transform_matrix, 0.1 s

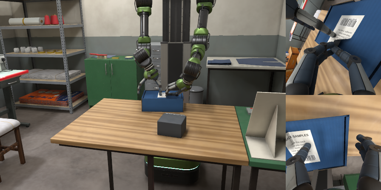R 543 -91 906, 2 -10 -99, 13 -99 11, 118, tips 0 -69 145, 12 66 146, -12 66 147. L 565 28 911, -21 -81 -55, -46 58 -67, 0, tips 0 4 145, 12 -6 146, -12 -5 147. Base. Camera 1974 222 1344, -93 -23 -30, -23 97 -2
right matrix: 0.991 0.129 0.023 0.543 0.130 -0.986 -0.103 -0.091 0.009 0.105 -0.994 0.906; gripper: 0.118; thumb: 0.000 -0.069 0.145; index: 0.012 0.066 0.146; middle: -0.012 0.066 0.147
left matrix: -0.860 -0.465 -0.210 0.565 -0.116 0.579 -0.807 0.028 0.497 -0.670 -0.552 0.911; gripper: 0.000; thumb: 0.000 0.004 0.145; index: 0.012 -0.006 0.146; middle: -0.012 -0.005 0.147
base: 0.000 0.000 0.000

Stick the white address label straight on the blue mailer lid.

right matrix: 0.991 0.134 0.017 0.511 0.135 -0.984 -0.120 -0.096 0.000 0.121 -0.993 0.902; gripper: 0.116; thumb: 0.000 -0.067 0.146
left matrix: -0.861 -0.465 -0.209 0.566 -0.117 0.580 -0.806 0.028 0.496 -0.670 -0.553 0.911; thumb: 0.000 0.003 0.144; middle: -0.012 -0.003 0.146
